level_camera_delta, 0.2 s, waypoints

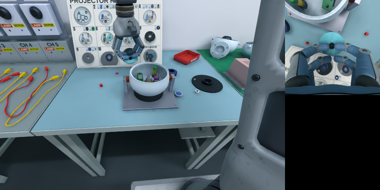R -59 216 464, -1 100 2, -91 0 -40, 11, tips 18 -14 130, 18 12 131, -18 10 130, -18 -10 130. Base. Head -4 43. Camera 1071, 0 68 73, 100 0 0

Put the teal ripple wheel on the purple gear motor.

R521468470499460499496t500501499i500498499m500500500r500500500 B500500500 E499500
